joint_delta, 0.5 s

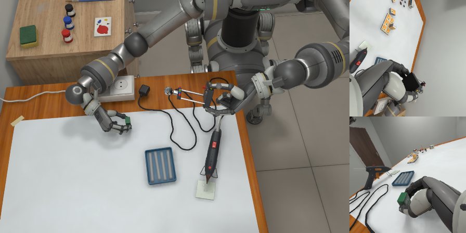R joints 48 53 28 62 107 -96 -14, 597 -512 46, -8 86 -51, 100 9 -1, 21, tips 13 21 104, 19 55 105, 6 55 105, -8 33 49, -18 33 45. L joints 139 6 -80 70 121 -34 114, 749 -257 390, -22 -95 21, -55 30 78, 38, tips 13 -14 104, 20 -65 105, 5 -65 105, -9 -36 47, -18 -35 43. Torso joints 81. Camera 1249 -363 1116, -53 2 -85, 7 100 -3

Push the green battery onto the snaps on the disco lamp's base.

R449499570644527544709485t503527489i498484494m499486494r500501499l500501499 L586482292554402798616485t502470491i499516497m499516494r500500500l501500500
